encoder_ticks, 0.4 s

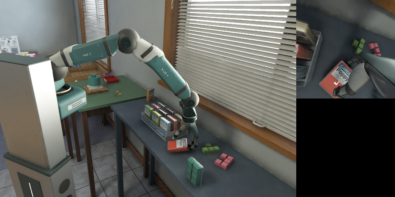R joints 70 63 74 39 0, 271 -526 44, -19 52 -83, 29 -78 -55, 70, tips 15 5 125, 21 91 126, 4 89 125. Torso joints 777. Base. Camera -582 -727 643, 84 37 -39, 41 -91 2
2841,2770,2895,2487,2049,70,15,5,125,21,91,126,4,89,125,777,0,0,2048

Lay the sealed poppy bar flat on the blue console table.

2841,2696,3089,2213,2049,96,15,-12,123,21,107,123,5,109,123,777,0,0,2048
